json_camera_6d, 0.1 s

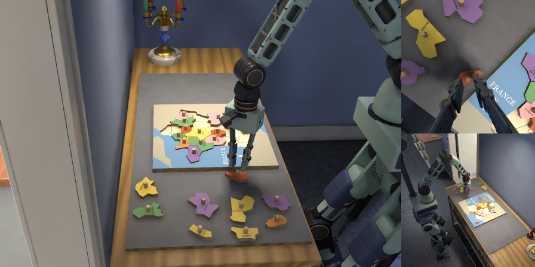R 110 83 1289, -5 86 52, -88 -28 38, 24. Base. Camera 1650, 3 -83 -55
{"arm": {"position": [0.110, 0.083, 1.289], "rotation": [-0.470, 0.434, -0.769, -0.881, -0.284, 0.378], "gripper": 0.024}, "base": [0.000, 0.000, 0.000]}

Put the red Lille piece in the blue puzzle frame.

{"arm": {"position": [0.110, 0.085, 1.291], "rotation": [-0.470, 0.434, -0.769, -0.881, -0.283, 0.379], "gripper": 0.024}, "base": [0.000, 0.000, 0.000]}
